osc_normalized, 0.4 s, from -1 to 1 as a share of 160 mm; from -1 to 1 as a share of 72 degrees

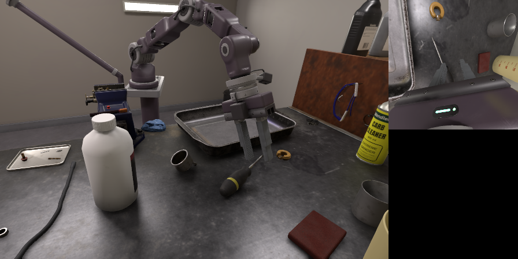R 632 356 967, 31 28 -91, 66 63 41, 40. Camera 1059 171 1256, -89 6 -46, 5 100 3

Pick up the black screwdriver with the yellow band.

[-0.109, -0.083, 0.018, -0.097, 0.095, 0.034, 0.27]
